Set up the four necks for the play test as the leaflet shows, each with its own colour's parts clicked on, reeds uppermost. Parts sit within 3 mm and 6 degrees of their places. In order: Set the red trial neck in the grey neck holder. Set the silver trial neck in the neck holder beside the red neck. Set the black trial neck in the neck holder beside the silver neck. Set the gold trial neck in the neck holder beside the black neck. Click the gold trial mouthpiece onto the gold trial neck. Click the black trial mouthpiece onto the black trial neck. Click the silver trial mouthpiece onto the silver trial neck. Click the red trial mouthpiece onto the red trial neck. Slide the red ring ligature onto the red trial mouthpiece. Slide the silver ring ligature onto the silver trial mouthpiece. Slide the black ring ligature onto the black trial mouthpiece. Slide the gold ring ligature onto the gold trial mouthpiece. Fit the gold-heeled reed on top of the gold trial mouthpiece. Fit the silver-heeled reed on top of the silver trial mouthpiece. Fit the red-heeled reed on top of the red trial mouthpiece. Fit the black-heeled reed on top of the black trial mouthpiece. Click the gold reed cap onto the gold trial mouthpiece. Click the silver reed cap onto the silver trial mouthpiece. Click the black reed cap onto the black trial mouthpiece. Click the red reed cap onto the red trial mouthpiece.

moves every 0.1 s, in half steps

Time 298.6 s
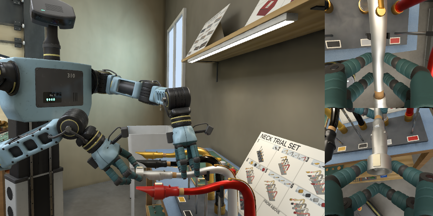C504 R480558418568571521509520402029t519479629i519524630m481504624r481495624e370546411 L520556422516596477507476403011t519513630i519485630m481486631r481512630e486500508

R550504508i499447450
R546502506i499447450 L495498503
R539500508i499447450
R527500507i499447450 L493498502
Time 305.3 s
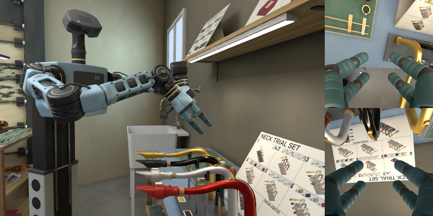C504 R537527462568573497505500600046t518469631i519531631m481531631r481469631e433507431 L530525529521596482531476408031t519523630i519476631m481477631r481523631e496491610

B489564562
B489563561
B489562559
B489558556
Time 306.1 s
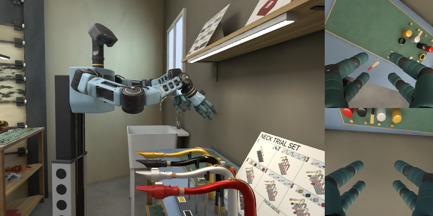C504 R558526557566573517474500597046t518469631i519531631m481531631r481469631e470507497 L532525618526596489557475422031t519523630i519476631m481477631r481523631e474491687

B496524524
B498515515
B499506506
hold
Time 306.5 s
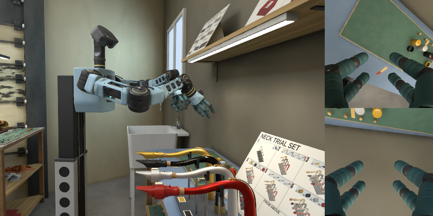C504 R559526576565573521468500595046t518469631i519531631m481531631r481469631e474507508 L529525636526596490562476425031t519523630i519476631m481477631r481523631e469491698

hold
hold
hold
hold
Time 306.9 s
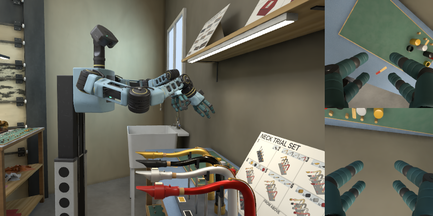C504 R559527575565573522469500595046t518469631i519531631m481531631r481469631e474507508 L529525634526596491562476425031t519523630i519476631m481477631r481523631e468491698

hold
hold
hold
R499534496
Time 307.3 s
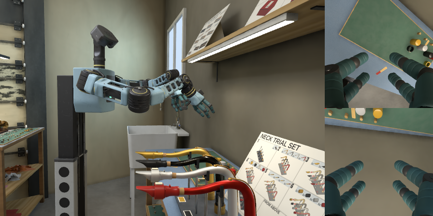C504 R559527575565573522468500595046t518469631i519531631m481531631r481469631e474507508 L529525635526596490562476425031t519523630i519476631m481477631r481523631e468491698

R501574498
R501616498500502500500
R498638499
R496650499
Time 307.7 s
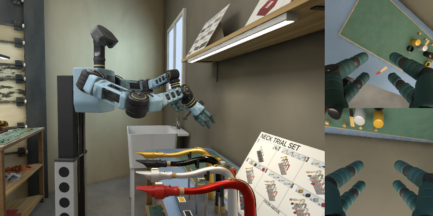C504 R560543575565573521469500595046t518469631i519531631m481531631r481469631e472514508 L529525635526596490562476425031t519523630i519476631m481477631r481523631e468491698

R496654499
R496656499
R496654501
R494640500
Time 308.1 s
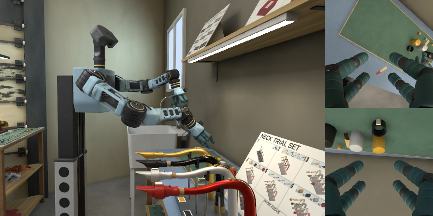C504 R560570575565573521469500595046t518469631i519531631m481531631r481469631e468524512 L529525634526596491562476425031t519523630i519476631m481477631r481523631e468491698

R494616498
R494574498
R496536499
hold
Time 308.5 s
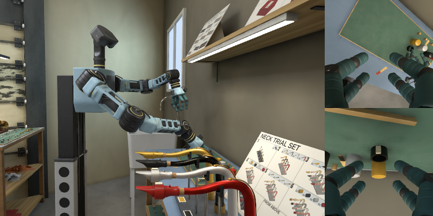C504 R560586575565573521469500595046t518469631i519531631m481531631r481469631e466529516 L529525635526596491562476425031t519523630i519476631m481477631r481523631e468491698

hold
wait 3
R498496499
hold
hold
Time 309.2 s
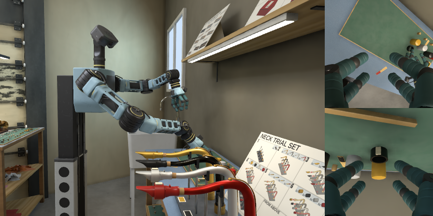C504 R560586575565573521469500595046t518469631i519531631m481531631r481469631e466529516 L529525635526596490562476425031t519523630i519476631m481477631r481523631e468491698

R499498497
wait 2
R498498499
R496500501501504496500
R489502503504510489500
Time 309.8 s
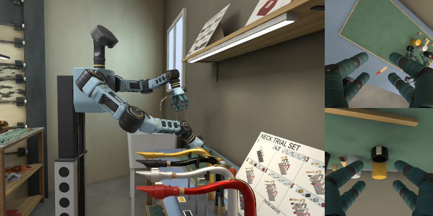C504 R560586575566572520470500596046t518469631i519531631m481531631r481469631e466529516 L529525635526596490562476425031t519523630i519476631m481477631r481523631e468491698

R484504505504518480500
R484504505506522475500
R486504504505518478500
R491502503504512487500
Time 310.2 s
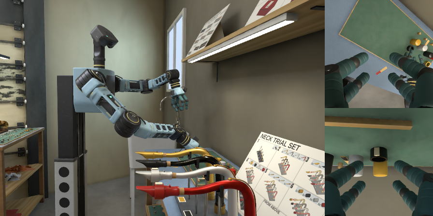C504 R558587575576563515481500598046t518469631i519531631m481531631r481469631e461535516 L529525635526596490562476425031t519523630i519476631m481477631r481523631e468491698

hold
hold
R498498499501500498500
hold
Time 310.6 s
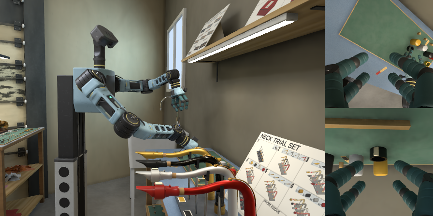C504 R558587576577562514483500598046t518469631i519531631m481531631r481469631e460536517 L529525635526596490562476425031t519523630i519476631m481477631r481523631e468491698

hold
hold
R511510499
R523522501500498500500
R535530503
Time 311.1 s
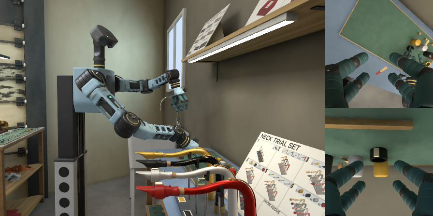C504 R559588576578561514482500598046t518469631i519531631m481531631r481469631e461536519 L529525635526596491562476425031t519523630i519476631m481477631r481523631e468491698

R538532506
R536530505
R528522505t500505500i500495500m500495500r500505500
R516512503
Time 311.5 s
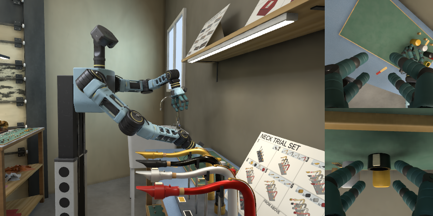C504 R566594577577561515482500598044t518470631i519530631m481530631r481470631e464534527 L529525635526596491562476425031t519523630i519476631m481477631r481523631e468491698

Rt500505500m500494500
Rt500504500i500495500m500495500r500504500
Rt500505499i500492499m500491498r500508499
Rt500517495i500475492m500475491r500525492
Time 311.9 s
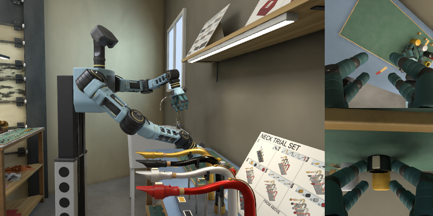C504 R567594577577561515482500598034t519475631i519525631m481524631r481476631e465534529 L529525635526596490562476425031t519523630i519476631m481477631r481523631e468491698

Rt500528488i500461480m500461479r500539480
Rt500539477i500448460m500454462r500547462
R498496499t500539475i500446455m500465467r500535467 L503500497t500502500i500499500m500498500r500502500
R496480499t500541473i500444450m500464466r500536465 L529506488500504500500
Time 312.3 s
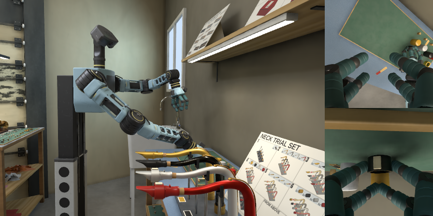C504 R567594577577562515482500598029t518479630i519524631m481504624r481495624e465534529 L529525635526596490562476425031t519523630i519476631m481477631r481523631e468491698

R496458499i500444449 L562516478500506500500
R498428499499498497500t500540474 L596526468500510500500
R501402503498494493500i500444450 L618532458498512499500
R502382513496484480500e510476451 L632534454499514497500
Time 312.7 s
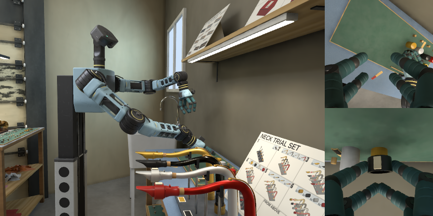C504 R567584578578561515481500598029t518479629i519524631m481504624r481495625e465532523 L544529630524596489558476422033t519525630i519476631m481475631r481525631e476492688

R502372526493472464500e505476451 L632534454499514497500
R504368539488460446500 L620530459499512496500
R503372549485450434500 L599526467499510496500
R494378557481442429500 L562516478
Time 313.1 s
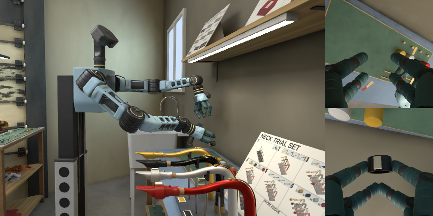C504 R569565582586544526466511593029t518479629i519524631m481504624r481495625e465529515 L563534624523596486553476419033t519525630i519476631m481475631r481525631e484491665

R483386560479438428500 L528506490
R468392561475438429500
R455402561470438429500
R444410562466438430500
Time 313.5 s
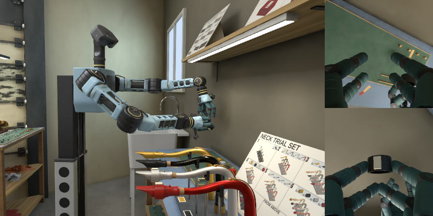C504 R566544593584513553447541574029t518479629i519524631m481504624r481495625e464529511 L570536621524596486551475418033t519525630i519476631m481475631r481525631e485490659

R438424556463438433500
R432436549458438436500
R425448545455440437500
R422460540451442438500
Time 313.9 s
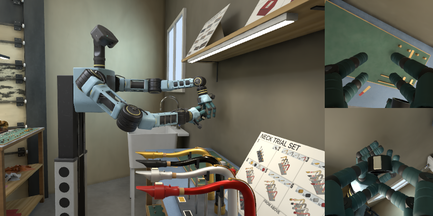C504 R554530604559500581450579536029t518479629i519524631m481504624r481495625e464526508 L570536622524596486551475418033t519525630i519476631m481475631r481525631e485490659

R420472533448444439500
R423486524443446442500
R426496516439448442500 L496500501500502500500
R431506505436452444500
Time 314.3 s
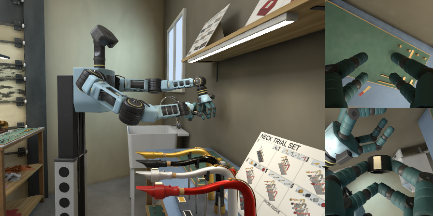C504 R540527609532512594477597495029t518479629i519524631m481504624r481495625e467518504 L570536622524596486551475418033t519525630i519476631m481475631r481525631e485490659

R437510499432456444500t500540475i500444449m500465465
R446516485429460446500
R455520475425464446500
R465520464422470448500
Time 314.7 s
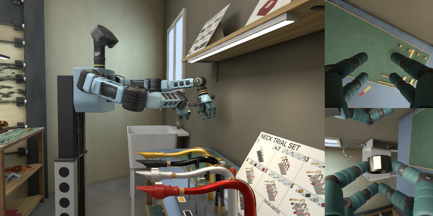C504 R530530608519542589515588455029t518479629i519524631m481504624r481495625e471504500 L570536622524596486550475417033t519525630i519476631m481475631r481525631e485490659

R474518458422474448500
R485512449420482449500
R493506443422486450500e505404504
R499502443429492454500e503414509
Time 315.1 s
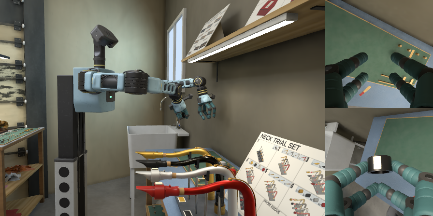C504 R527533599527571565545550426029t518479629i519524631m481504624r481495625e472488498 L570536622524596486550475417033t519525630i519476631m481475631r481525631e485490659

R501500450439494461500e503438511
R500498466460496474500e503464511
R499498485479498487500 L496498501
hold
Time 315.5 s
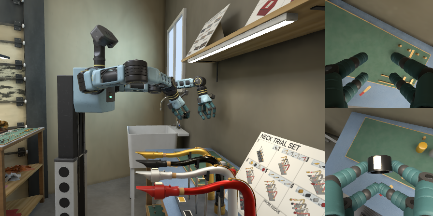C504 R528533592539580544553520418029t518479629i519524631m481504624r481495625e472479499 L570536622524596486550475417033t519525630i519476631m481475631r481525631e485490659

hold
hold
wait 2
Rt501540476i499444448 L493498502
R495500503
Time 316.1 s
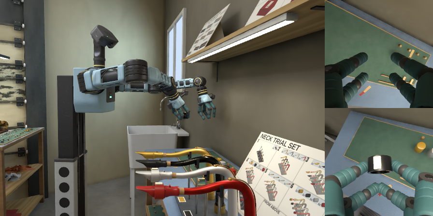C504 R528534592540581544553519417029t518479629i519524631m481504624r481495625e472479500 L570536622524596486550475417033t519525630i519476631m481475631r481525631e485490659

L493498502
hold
hold
hold
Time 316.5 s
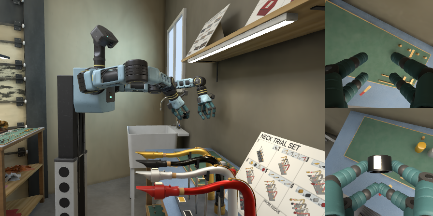C504 R528534592540581544553519417029t519479629i519524631m481504624r481495625e472479500 L569536622524596486550475417033t519525630i519476631m481475631r481525631e485490660

B500498499
B498492495
B496484490
R496498492 B493474484
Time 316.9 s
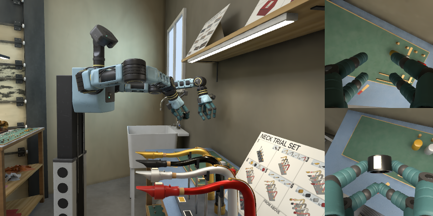C504 R527534586540581543552518416029t519479629i519524631m481504624r481495625e470479496 L569536615524596485549474416033t519525630i519476631m481475631r481525631e485490656

L491496489 B491466478
B489458473
B488452469
B486446466
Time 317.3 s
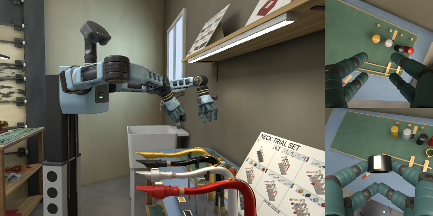C504 R520534556544581539545519412029t519479629i519524631m481504624r481495625e457479473 L564536581523596483541475412033t519525630i519476631m481475631r481525631e485490632

B484442463
Ri500444447 B483438461
B483435459
B482434458
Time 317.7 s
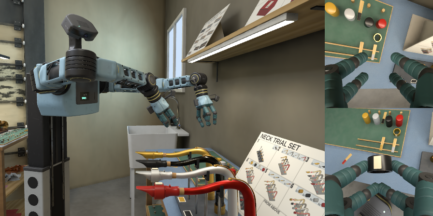C504 R508534521548581535535519408029t519479629i519524631m481504624r481495625e435479442 L555536542521596481532475409033t519525630i519476631m481475631r481525631e480491597

B482434457
B482436458
B483438460
B484442463
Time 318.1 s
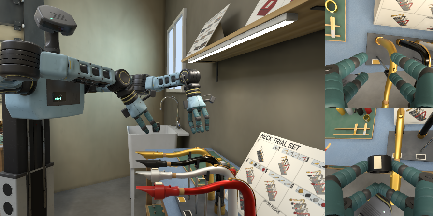C504 R487534476552581528523519404029t519479629i519524631m481504624r481495625e407479412 L536536490518596479519475405033t519525630i519476631m481475631r481525631e471491559

B486446466
B487452469
B489458473
B491466478
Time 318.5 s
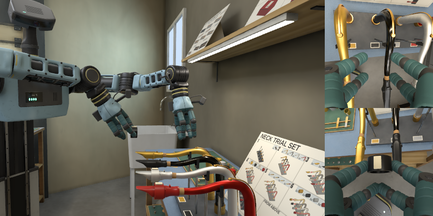C504 R470534449554581524514519403029t519479629i519524631m481504624r481495625e383479391 L520536459516596477511475404033t519525630i519476631m481475631r481525631e461491532

B494474484
B496483489
B498491494
Rt499539477i500444446
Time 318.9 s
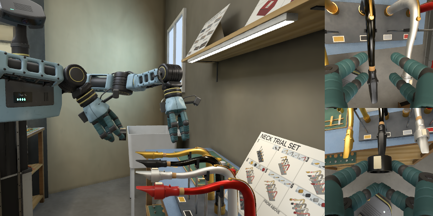C504 R464534441555581522511519402029t519479629i519524631m481504624r481495625e374479384 L514536450515596477508475404033t519525630i519476631m481475631r481525631e456491522

hold
hold
hold
hold
